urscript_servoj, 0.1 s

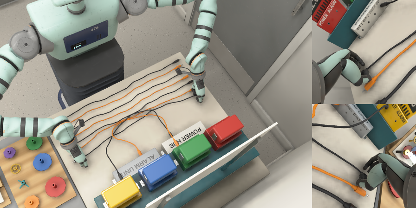R joints 68 74 -74 123 63 -74 99, 482 -230 0, -4 0 -100, 100 2 -4, 7, tips 15 25 90, 15 53 91, 5 37 62. L joints 66 93 -80 120 62 -47 74, 470 342 2, -4 0 -100, -100 9 4, 6, tips 14 -26 91, 15 -53 91, 5 -36 62. Torso joints 220. Base. Camera 865 -222 1290, -32 27 -91, 51 86 8
servoj([1.1810, 1.2949, -1.2989, 2.1508, 1.0956, -1.2917, 1.7229]) # right
rq_move(232) # right
set_thumb([0.015, 0.025, 0.090]) # right
set_index([0.015, 0.053, 0.091]) # right
set_middle([0.005, 0.037, 0.062]) # right
servoj([1.1508, 1.6173, -1.3972, 2.0976, 1.0878, -0.8170, 1.2861]) # left
rq_move(236) # left
set_thumb([0.014, -0.026, 0.091]) # left
set_index([0.015, -0.053, 0.091]) # left
set_middle([0.005, -0.036, 0.062]) # left
set_torso([0.220])
set_base([0.000, 0.000, 0.0000])

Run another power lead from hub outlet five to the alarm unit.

rq_move(230) # right
servoj([1.1534, 1.6162, -1.3943, 2.0973, 1.0871, -0.8201, 1.2898]) # left
rq_move(235) # left
set_thumb([0.015, -0.025, 0.091]) # left
set_index([0.014, -0.054, 0.091]) # left
set_middle([0.005, -0.037, 0.062]) # left
set_base([0.000, 0.000, -0.0001])
